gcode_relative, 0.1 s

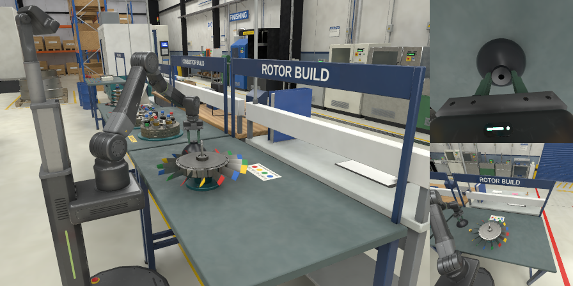R 550 267 73, 0 0 -100, 97 -25 0, 43. Base. Camera -49 -1368 593, 39 87 -29, 91 -42 -3

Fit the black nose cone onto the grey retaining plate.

G91 G1 X0.5 Y-0.4 Z9.9 A-0.1 B0.1 C0.0 S33.0
